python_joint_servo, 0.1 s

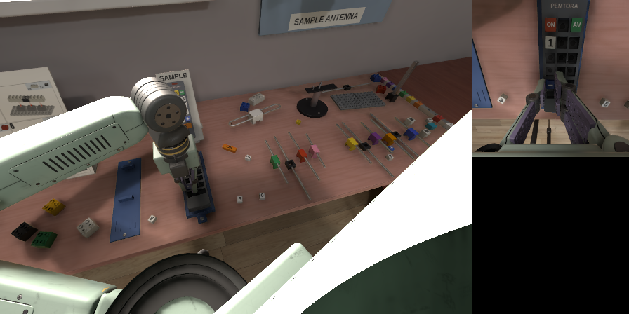R joints -52 101 73 139 70 93 -69, 509 -101 52, 0 0 -100, -33 -94 0, 13. Torso joints 532. Base. Camera 217 -44 496, 51 -37 -78, -58 -81 0
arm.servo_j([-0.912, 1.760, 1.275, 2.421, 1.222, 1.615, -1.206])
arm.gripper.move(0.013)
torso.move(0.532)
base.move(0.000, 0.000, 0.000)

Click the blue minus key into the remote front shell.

arm.servo_j([-0.913, 1.761, 1.272, 2.422, 1.220, 1.615, -1.207])
arm.gripper.move(0.023)
